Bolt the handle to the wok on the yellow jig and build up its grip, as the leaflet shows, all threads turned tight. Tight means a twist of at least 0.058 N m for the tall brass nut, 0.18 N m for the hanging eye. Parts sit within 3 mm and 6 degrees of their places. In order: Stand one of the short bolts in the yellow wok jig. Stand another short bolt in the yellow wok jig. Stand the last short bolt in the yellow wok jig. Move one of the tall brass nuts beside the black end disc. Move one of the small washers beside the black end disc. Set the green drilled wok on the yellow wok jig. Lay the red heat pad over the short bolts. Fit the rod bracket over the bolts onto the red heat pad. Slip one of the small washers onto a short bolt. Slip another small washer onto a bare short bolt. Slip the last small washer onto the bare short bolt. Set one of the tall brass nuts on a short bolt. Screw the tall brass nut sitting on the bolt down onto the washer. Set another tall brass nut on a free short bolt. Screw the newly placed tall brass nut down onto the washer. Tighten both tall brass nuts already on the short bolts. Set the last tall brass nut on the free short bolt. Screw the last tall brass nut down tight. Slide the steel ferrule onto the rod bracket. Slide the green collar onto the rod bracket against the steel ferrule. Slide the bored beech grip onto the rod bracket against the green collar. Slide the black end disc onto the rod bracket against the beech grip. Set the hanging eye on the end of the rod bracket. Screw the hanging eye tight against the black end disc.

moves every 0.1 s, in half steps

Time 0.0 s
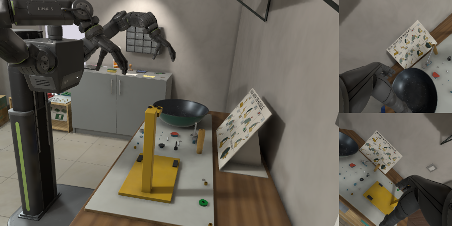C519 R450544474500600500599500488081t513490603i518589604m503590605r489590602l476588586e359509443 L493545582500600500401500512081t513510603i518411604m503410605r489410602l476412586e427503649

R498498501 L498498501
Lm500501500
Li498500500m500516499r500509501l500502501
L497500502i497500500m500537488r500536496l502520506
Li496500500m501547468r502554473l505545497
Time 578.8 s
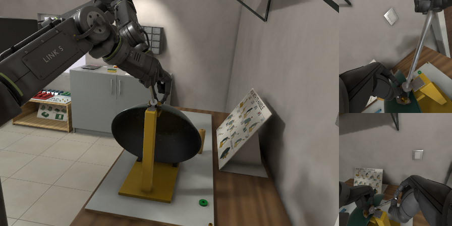C519 R488536412511569571599501484000t515530590i516546592m505537556r492535550l482534545e422541327 L494558439501600500400501508000t513468604i514451605m506463559r492466553l482467548e445487509

L498502501500544500500m500500497r500500498l500500498
L498500501498570501500e491524547
L498500501498586501500m500500497r499500498l500500498
L498500501500592500500
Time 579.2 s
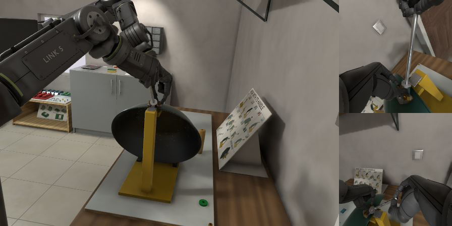C519 R488536412511569571599501484000t515530590i516546592m505537556r492535550l482534545e422541327 L494558439500600500408500539000t513468604i513451605m506463555r492466550l482467546e444490515

L498500501499594498500
L497500499499594498500m500499498r500499498l500499498
L497500499497592499500
L497500499497576499500
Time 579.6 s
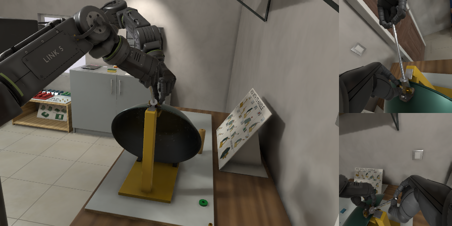C519 R488536412511569571599501484000t515530590i516546592m505537556r492535550l482534545e422541327 L494558439500600501436499577000t512468604i513451605m506463553r492466548l482466544e445499522

L497500499497548499500
hold
L497500499500508500500
L497500499
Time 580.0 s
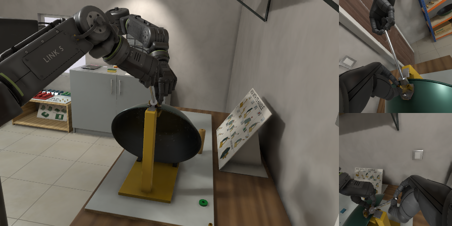C519 R488536412511570571599501484000t515530590i516546592m505537556r492535550l482534545e422541327 L494558439500600500460500591000t512468604i513451605m506462553r492465548l482466543e446504523

hold
Rt501503499i500497499
Lt501492497i501508497r500499500l500499500
L497500499500498500500t500497499i500503499l500499500
L497498499500496500500t500501500i500499500r500501500l500501500e499492496
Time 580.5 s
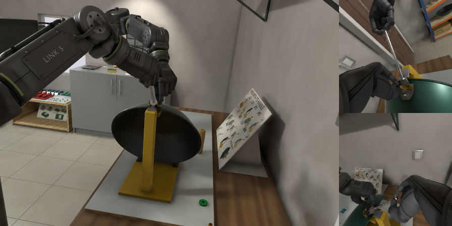C519 R488536412511569571599501484000t515530590i516546592m505537556r492535550l482534545e422541327 L494558439500600500460500592000t512469604i513450605m506462553r492465548l482465543e446504523

L497498499500496500500t500501500i500499500r500501500l500501500
L497496499500488500500t500501500i500499500
L497498499500456500500
L498498501500422500500
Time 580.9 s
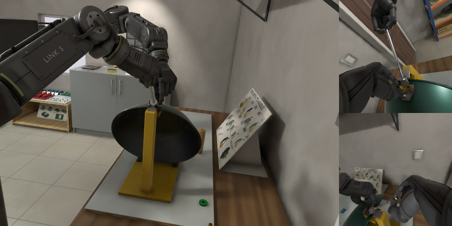C519 R488536412511569571599501484000t515530590i516546592m505537556r492535550l482534545e422541327 L494558439500600500452500588002t512470604i513449605m506462553r492466548l482466543e445501523

L496498501500396500500e492440467
L496496501499386498500
L497498499499380498500
L500498500499386498500
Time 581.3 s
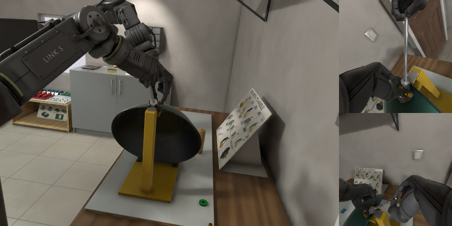C519 R487536412511569571599501484000t515530590i516546592m505537556r492535550l482534545e422541327 L494558440499600500410499543003t512470604i513448605m506462553r492466548l482466543e444492516

L500496500501418497500
L497496499501456497500
L497498499
Rt500502499 Li500501500
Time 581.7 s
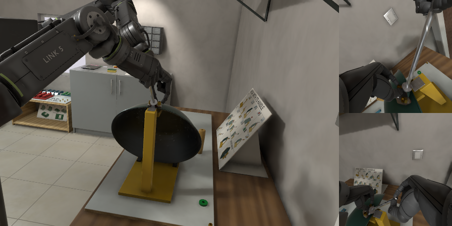C519 R488536411511569571599501484000t515530590i516546592m505537556r492535550l482534545e422541327 L494558439500600500400500508002t512470604i513448605m506462553r492466548l482466543e446489509

Ri500498499 Li500502500
Rm500500501
Rr500500501l500500501
Lt501496500i500499500m499501510r500500508l501501507
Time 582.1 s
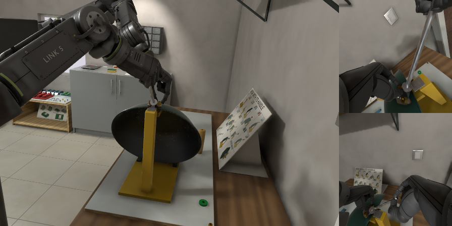C519 R488536411511569571599501484000t515530590i515546592m505537557r492535550l482534545e422541327 L494558439500600500400500508002t512470604i513449605m506462553r492466548l482466543e446489509

hold
L497500502t501499500i500501500
Lt501498499i501507498m500500502r500500502l500500501
L498500501t501494497i502512496m500500498r500500498l500500498
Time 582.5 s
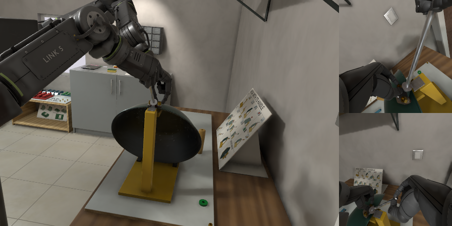C519 R488536412511569571599501484000t515530590i515546592m505537557r492535551l482534546e422541327 L494558439500600500400500508000t513469604i513448606m505464562r492466555l482467550e446489509

Lt501490496i502513495
Li502511496m500500497l501500498
L497502499i501510497m500500497r500500498l501500498
L497502499500516500500r500500498
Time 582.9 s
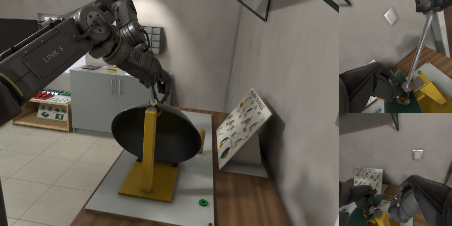C519 R488536412511569571599501484000t515530590i515546592m505537557r492535551l482534546e422541327 L494558439500600500400500508000t513469604i514451605m505463559r492466553l483467547e446489509

L498502501500544500500m500500497r500500498l500500498e494512531
L498500501500570500500r500500498l500500498
L497500502500586500500
L498500501500592500500m500500498r500500498l500500498
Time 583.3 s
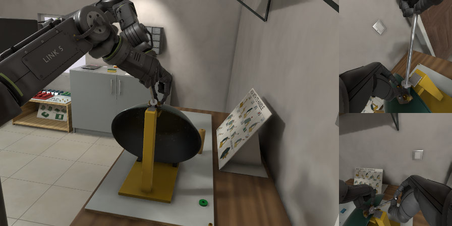C519 R487536412511569571599501484000t515530590i515546592m505537557r492535551l482534546e422541327 L494558439500600501406500533000t513468604i513451605m505463556r492466551l483467545e445491516

L498500501499594498500
L498500501497594499500
L498500501497592499500i502511496m500499498r500499498l500499499
L497500499497576499500e513552513
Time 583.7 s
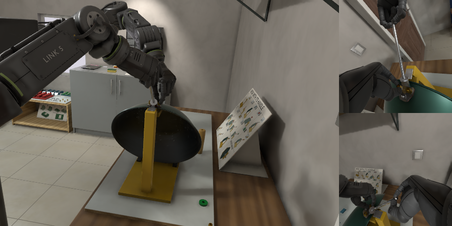C519 R488536412511569571599501484000t515530590i516546592m505537557r492535551l482534546e422541327 L494558439500600501442499581000t512468604i513450605m505463554r492466549l482467544e445500522

L497500499497548499500
hold
Lr499499499l500499500
hold
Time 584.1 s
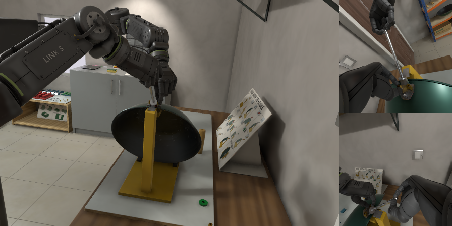C519 R488536412511569571599501484000t515530590i516546592m505537557r492535551l482534546e422541327 L494558439500600500460500591000t512468604i513451605m505462553r492465547l482466543e446504523

hold
Lt501493498i501508497r500499500
L497502499500498500500t500498499i500503499r501500500
L498500501500496500500t500501500i500499500
L498500501500488500500t500501500i500499500r500501500
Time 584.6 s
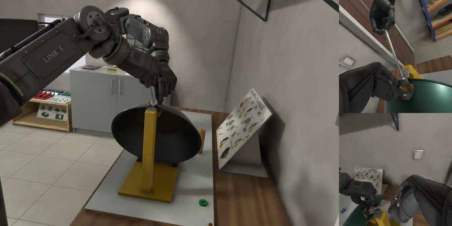C519 R488536412511569571599501484000t515530590i516546592m505537557r492535551l482534546e422541327 L494558439500600500459500591001t512469604i513450605m505462553r492464547l482465543e446504523

L498498501500456500500i500499500
L497498499502422499500
L496498501502396499500e492436467
L496498501500384500500
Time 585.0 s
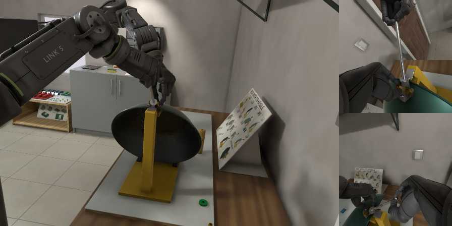C519 R488536412511569571599501484000t515530590i516546592m505537557r492535551l482534546e422541327 L494559440499600501429499571002t512470604i513448605m505462553r492465547l482465543e444496521

L497496499499380498500
L500496500498386497500
L500496500499418496500i500502500
hold
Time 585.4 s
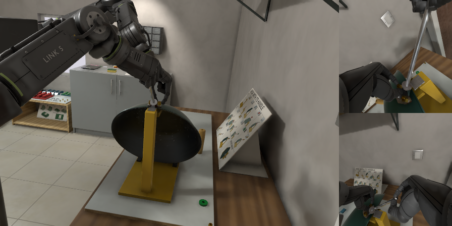C519 R488536411511569571599501484000t515530590i515546592m505537557r492535551l482534546e422541327 L494558440500600500401500511002t512470604i513448605m505462553r492465547l482465543e446490511

L497498499500484500500
hold
hold
hold
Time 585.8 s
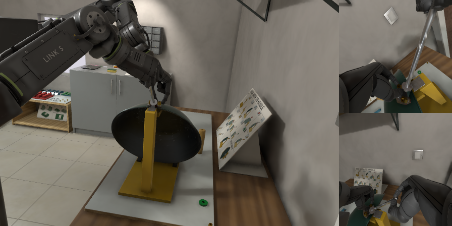C519 R488536412511569571599501484000t515530590i515546592m505537557r492535551l482534546e422541327 L494558440500600500400500508002t512470604i513448606m505462553r492465547l482465543e446489510

Lt501497501i501506500m500501509r500501508l500502507
L498500501
Lt501500500i500502499
Lt501496498i501506498
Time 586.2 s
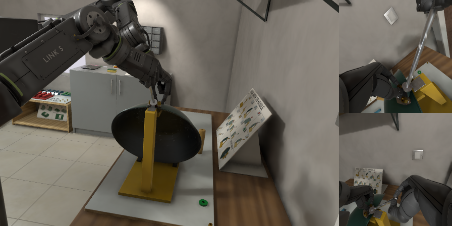C519 R488536412511569571599501484000t515530590i515546592m505537557r492535551l482534546e422541327 L494558440500600500400500508001t512470605i513450606m505463562r492466555l482467550e446489510

Rt499502499i501497498 Lt501491496i501510496m500500498r500500498l501500498
Lt501488495i502512495
Lm500500497
L496500501t501488496i502512496m500500497r500500498l501500498
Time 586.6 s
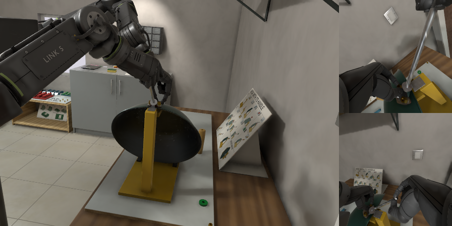C519 R488536412511569571599501484000t515529590i516546592m505537557r492535551l482534546e422541327 L494558440500600500400500508000t512469604i513451605m505463560r492466553l482467548e446490510

L496500501500516500500r500500498
L497500499500544500500m500500497r500500498l500500498
L498500501500572500500e489522545
L498500501500586500500m500500497r500500498l500500498
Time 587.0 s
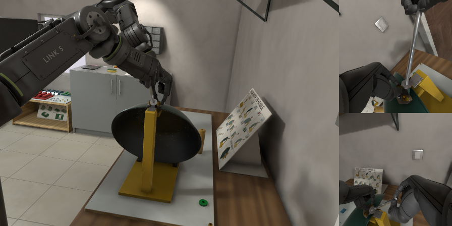C519 R488536412511569571599501484000t515529590i516546592m505537557r492535551l482534546e422541327 L494558439499600501406499534000t512468604i513451606m505463556r492466551l482467546e445491514

L498500501499590498500
L497500499499592498500
L497500499499592498500t501490497m500499498r500499498l500499499
L497500499500592500500
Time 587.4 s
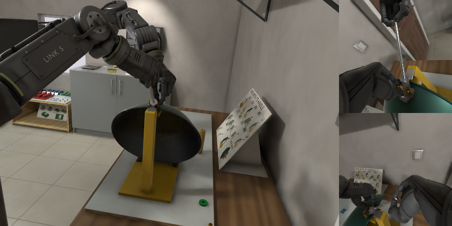C519 R488536412511569571599501484000t515529590i516546592m505537557r492535551l482534546e422541327 L494558439500600501436499577000t512468604i513451606m505462554r492466549l482467544e444498521

L497500499497576499500
L497500499497548499500
L496500501
Lt502489496r499499499l500499499
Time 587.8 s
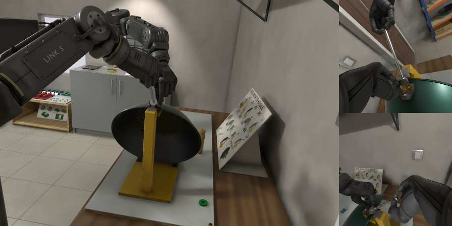C519 R488536412511570571599501484000t515529590i516546592m505537557r492535551l482534546e422541327 L494558439501600500460501591000t512469604i513451606m505462553r492466548l482466544e446505523

hold
hold
Lt502492497i502509497
L497498499501498502500t501497499i501503499
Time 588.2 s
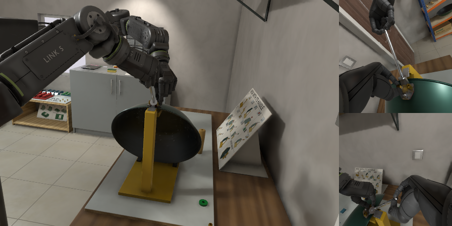C519 R488536412511569571599501484000t515529590i516546592m505537557r492535551l482534546e422541327 L494558439500600500460501592000t512469604i514451606m505462553r491465547l482465543e446505524

L497498499501496502500t500501500i500499500
L496498501500488500500t500502500e498484494
Rt501503499i500498499 L496498501500456500500t500502500i499499500
L496498501500420500500t500502500i499498500
